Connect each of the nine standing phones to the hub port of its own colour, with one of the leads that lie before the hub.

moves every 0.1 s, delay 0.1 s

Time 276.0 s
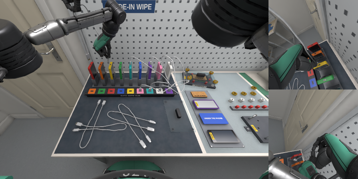C549 R448519359489599510425485564000t517538607i520552608m506545564r490542558l478541552e535503292 L464570375512598518599486506000t515461625i516447626m506455563r490457556l478458551e431524300 E500543

L500500501500499500500
hold
hold
R500499499500497500500t501505497i501495497 L500500499501498500500
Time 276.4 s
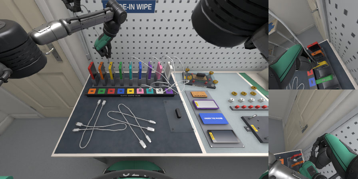C549 R448519359489599510425485564000t517538607i520552608m506545564r490542558l478541552e536503292 L464571375512598517599486508000t515461625i516447626m506455563r490457556l478458551e433525301 E500543

R500499500500495500500t501507497i501494497m500500499r500500499l500500499 L500500499502496500500
R500500500500494500500t501507496l500501499 L501501499503493499500
R500500500500494500500r500501499 L502501499503491499500
R500500500500494500500i500494496m500500499r500501499 L502501498503490499500
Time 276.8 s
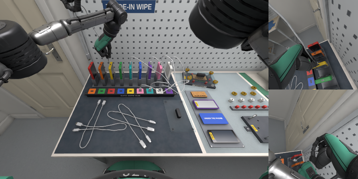C549 R448519360488599509421485560000t518538607i520551608m506545564r490542557l478541552e535503292 L464571375512597520598485513000t515461625i516447626m506455563r490457556l478458551e433525301 E500543

R501500500500494500500e499499499 L502501498503491500500
R500500499500494500500 L502501499503492500500
R500499500500494500500 L501501499502494500500
R500500499500494500500 L501502499
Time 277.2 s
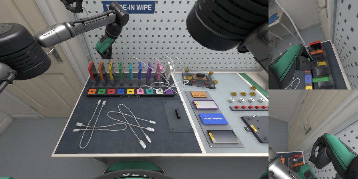C549 R448519360488599508417485553000t517538607i519551608m507545563r490543556l478542551e534504292 L465572375509596526595484525000t515461625i516447626m506455563r490457556l478458551e435526301 E500543

R500500500500494500500 L500503500500499500500
L500503500
hold
L500501499
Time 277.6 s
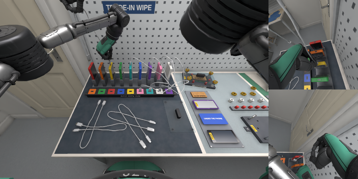C549 R448519360487599507413485546000t517538607i519551608m507545563r490543556l478542551e532505292 L465573375509596527595484528000t515461625i516447626m506455563r490457556l478458551e435527301 E500543

L500501499
L500502500
L500502500
L500502500
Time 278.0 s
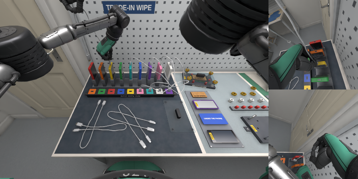C549 R448519360487599507413485546000t517538607i519551608m507545563r490543556l478542551e532505292 L465574375508596527595484528000t515461625i516447626m506455563r490457556l478458551e435527301 E500543

L500502500
hold
hold
hold
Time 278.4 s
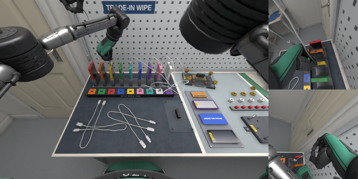C549 R448519360487599507413485547000t517538607i519551608m507545563r490543556l478542551e532505292 L465574375508596527595484528000t515461625i516447626m506455563r490457556l478458551e435528301 E500543

L500502500
L500503500
hold
hold
L500504499t502482494i503518493
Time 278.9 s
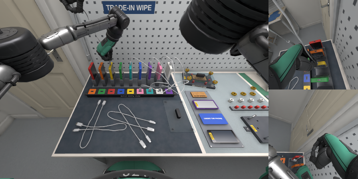C549 R448519360487599507413485547000t517538607i519551608m507545563r490543556l478542551e532505292 L465575375508596527595484528000t515461625i516447626m506455563r490457556l478458551e435528301 E500543

L500506499t502480493i504519492
L500508500i503520492
L500509500
R500500501 L500510500t502479492
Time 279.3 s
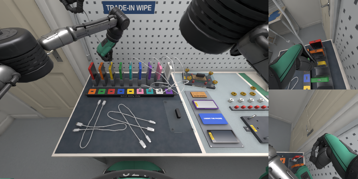C549 R448519360487599507413485547000t517538607i519551608m507545563r490543556l478542551e532505292 L465575375508596527595484528000t515461625i516448626m506455563r490457556l478458551e435528301 E500543

L500511501
L500512502
L501511501t502481493i503517493
Lt501486496i502511496m500500501r500500501l500500501
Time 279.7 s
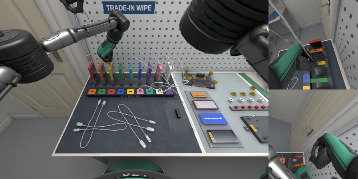C549 R448519360487599507413485547000t517538607i519551608m507545563r490543556l478542551e532505292 L465577375508596527595484528000t515462626i517448626m506455563r490457556l478458551e434529302 E500543

L500511501t500487496i501510496m500500503r500501503l501501502
Lm500501504l501501503
Lr500501503
Lt501487496m500500502l500500502
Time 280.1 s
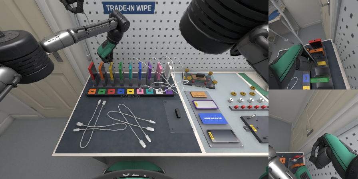C549 R448519360487599507413485547000t517538607i519551608m507545563r490543556l478542551e532505293 L465577375508596528595484528000t515462626i517449625m506456565r490458558l479459553e434529302 E500543

R500500502 Lm500500502
R500500502501502501500 L500505500
R500500502502504503500 L500501499r500501501
R500500502503507505500e524495505 L500500500t501492498i501504499m500500502r500501502l501500501
